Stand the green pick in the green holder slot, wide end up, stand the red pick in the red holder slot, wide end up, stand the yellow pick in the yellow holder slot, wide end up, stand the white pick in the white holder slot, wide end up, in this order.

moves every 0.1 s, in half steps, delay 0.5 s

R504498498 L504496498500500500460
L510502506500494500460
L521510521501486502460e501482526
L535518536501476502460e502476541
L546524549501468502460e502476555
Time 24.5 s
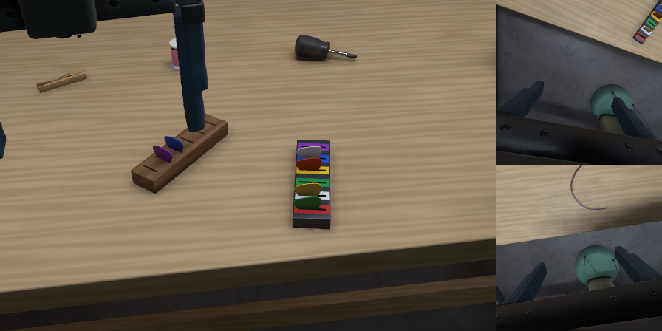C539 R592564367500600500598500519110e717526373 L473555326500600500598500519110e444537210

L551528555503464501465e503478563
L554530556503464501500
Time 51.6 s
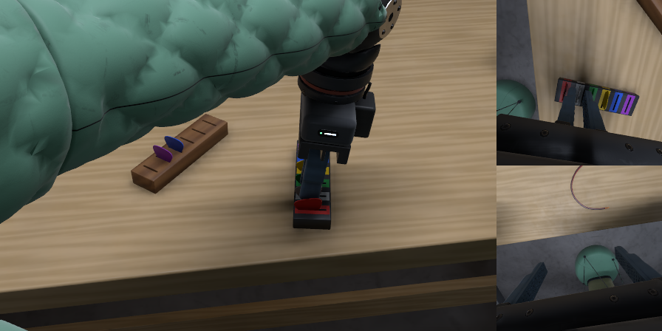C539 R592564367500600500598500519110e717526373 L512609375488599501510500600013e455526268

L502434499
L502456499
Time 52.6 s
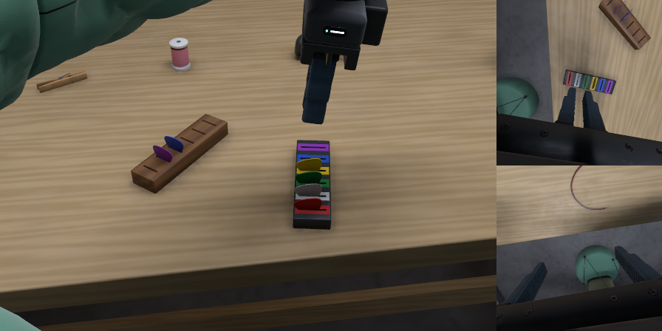C539 R592564367500600500598500519110e717526373 L512585375488599501510500600013e456518265

hold
hold
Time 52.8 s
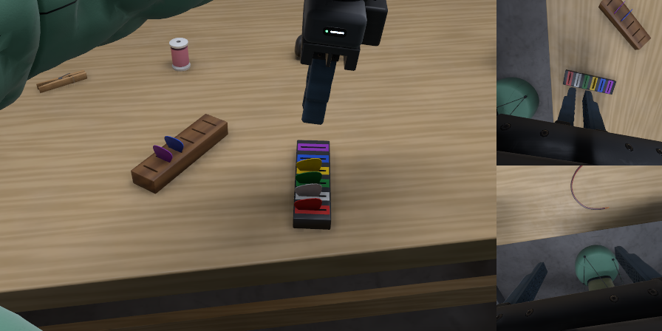C539 R592564367500600500598500519110e717526373 L512585375488599501510500600013e456518265

hold
hold
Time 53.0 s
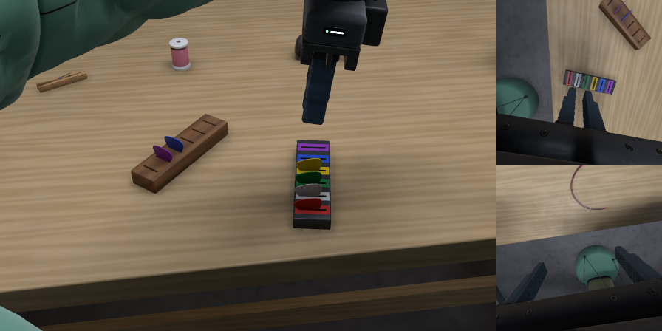C539 R592564367500600500598500519110e717526373 L512585375488599501510500600013e456518265

hold
hold
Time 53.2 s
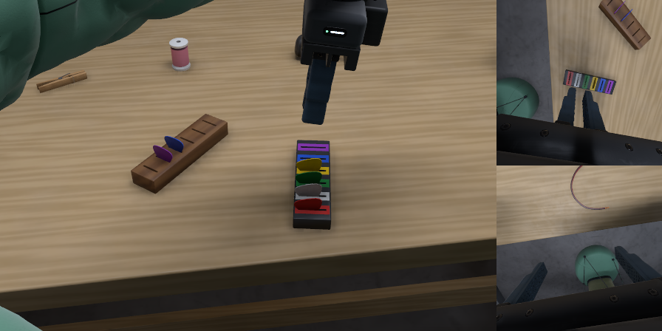C539 R592564367500600500598500519110e717526373 L512585375488599501510500600013e456518265

done
